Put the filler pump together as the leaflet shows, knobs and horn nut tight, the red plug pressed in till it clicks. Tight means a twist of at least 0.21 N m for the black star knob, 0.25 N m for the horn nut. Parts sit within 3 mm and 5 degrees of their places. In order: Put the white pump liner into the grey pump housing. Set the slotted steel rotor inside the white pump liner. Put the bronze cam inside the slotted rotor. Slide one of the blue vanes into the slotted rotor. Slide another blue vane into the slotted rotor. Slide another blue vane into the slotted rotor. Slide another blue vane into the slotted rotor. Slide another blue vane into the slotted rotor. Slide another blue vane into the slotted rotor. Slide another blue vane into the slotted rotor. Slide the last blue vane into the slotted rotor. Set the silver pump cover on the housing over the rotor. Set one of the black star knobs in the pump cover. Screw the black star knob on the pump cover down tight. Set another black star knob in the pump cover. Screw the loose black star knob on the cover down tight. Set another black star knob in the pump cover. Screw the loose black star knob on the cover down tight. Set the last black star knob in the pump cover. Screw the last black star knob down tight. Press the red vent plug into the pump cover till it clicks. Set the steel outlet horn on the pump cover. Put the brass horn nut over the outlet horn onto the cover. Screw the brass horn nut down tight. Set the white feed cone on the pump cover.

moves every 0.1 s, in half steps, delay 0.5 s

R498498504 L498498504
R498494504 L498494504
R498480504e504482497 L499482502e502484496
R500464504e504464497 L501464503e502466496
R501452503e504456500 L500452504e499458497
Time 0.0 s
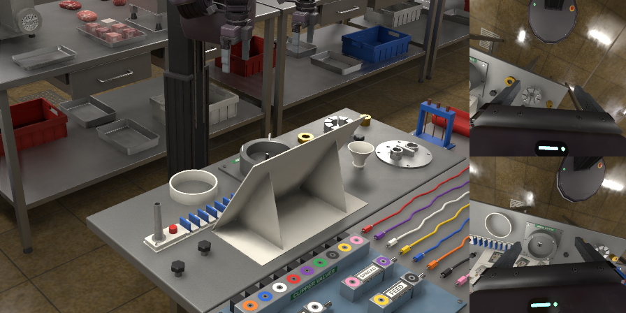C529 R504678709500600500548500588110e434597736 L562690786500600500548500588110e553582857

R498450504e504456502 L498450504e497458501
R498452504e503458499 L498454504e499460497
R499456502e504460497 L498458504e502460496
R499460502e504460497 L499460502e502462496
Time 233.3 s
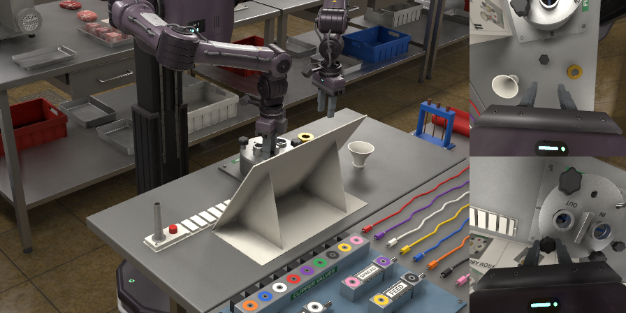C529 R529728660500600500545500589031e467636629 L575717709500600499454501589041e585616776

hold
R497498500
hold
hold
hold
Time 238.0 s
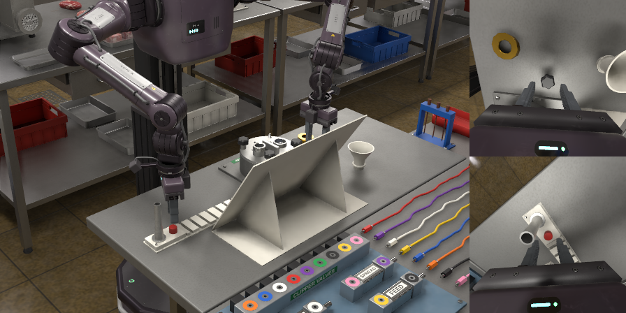C529 R465736594500600500479500598036e406629620 L568740701500600500570500428050e586636765

L500498503500500500460
L500498503500500500460
L499500501500500500460
L499500501500500500460
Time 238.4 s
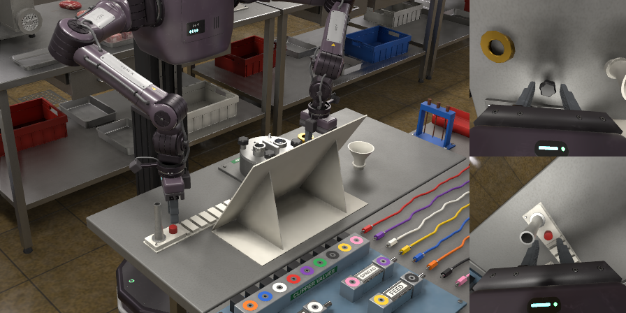C529 R465736594500600500479500598036e406629620 L568747702500600500570500428050e586640764

L499498501499500499466
hold
L500498503500500500500
hold
hold
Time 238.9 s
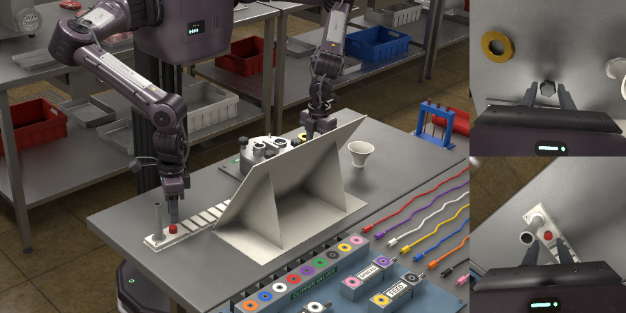C529 R465736594500600500479500598036e405629620 L568747702500600500570500428034e586640764

hold
hold
L496472502500498500500e503482500
L487440502500492500500
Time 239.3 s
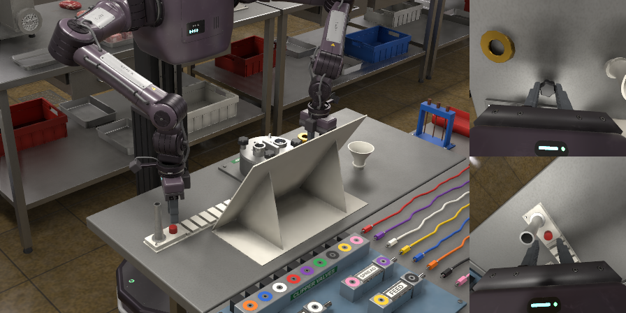C529 R465736594500600500479500598036e405629620 L568747702500600500570500428030e586640764

L465408501500474500500
L439392499500456500500
R497498503 L415408499501438501500
L399436499501424501500e499486453
Re506502500 L394464496500422500500e493474430
L396490496500424500500e486462413
